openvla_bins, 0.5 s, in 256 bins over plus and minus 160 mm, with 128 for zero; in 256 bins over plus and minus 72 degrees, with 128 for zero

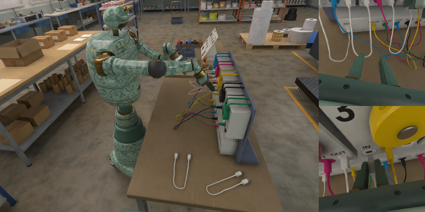R 343 -112 1157, 69 65 32, -17 57 -80, 15. L 192 -248 1304, 62 77 16, -50 54 -68, 32. Base. Camera 1674, -5 -81 -58

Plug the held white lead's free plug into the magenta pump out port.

136 128 127 128 127 128 1 128 128 128 128 128 128 74 128 128 128
